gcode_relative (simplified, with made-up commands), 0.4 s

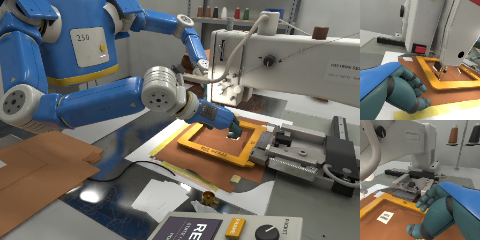R 700 -110 951, -5 67 -74, 100 8 0, 40, tips 15 19 124, 21 74 125, 4 74 125. L 563 151 883, 4 -82 -57, -100 -4 -1, 15, tips 15 -32 125, 21 -61 126, 4 -62 126. Base. Camera 868 -649 1245, -43 79 -44, 87 49 3

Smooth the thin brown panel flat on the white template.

T1 G91 G1 X0.0 Y0.0 Z0.0 A0.0 B0.0 C0.0 S39.6
T2 G91 G1 X-3.2 Y5.7 Z0.3 A0.0 B0.0 C0.0 S14.4
